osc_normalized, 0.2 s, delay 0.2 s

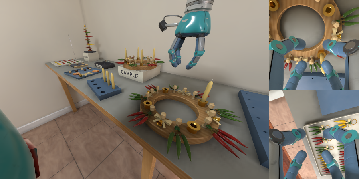R 358 -321 244, -1 0 -100, 47 -88 -1, 40, tips 0 -27 123, 26 0 123, 0 27 123, -27 0 123. L 481 118 169, 0 0 -100, 69 73 0, 39, tips 0 26 123, 27 0 123, 0 -26 123, -26 0 123. Base. Head 38 29. Camera 148 57 234, 69 55 -48, 62 -78 0

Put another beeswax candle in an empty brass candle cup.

[0.000, 0.000, 0.000, 0.000, 0.000, 0.000, 0.36, 0.000, 0.000, 0.000, 0.000, 0.000, 0.000, 0.000, 0.000, 0.000, 0.000, 0.000, 0.000, -0.103, 0.312, -0.008, 0.000, 0.000, 0.000, 0.37, 0.000, 0.000, 0.000, 0.000, 0.000, 0.000, 0.000, 0.000, 0.000, 0.000, 0.000, 0.000, 0.000, 0.000, 0.000, 0.000, 0.000]
